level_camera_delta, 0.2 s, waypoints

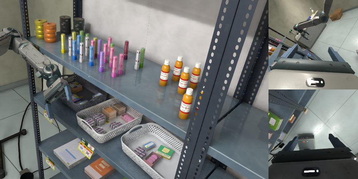R 85 784 424, 0 100 0, 4 0 -100, 110. L -243 615 874, 38 28 -88, -66 75 -5, 110. Camera 908, 5 49 87, 99 -11 0

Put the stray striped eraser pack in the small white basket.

R500500500500500500500 L530532523458450530500
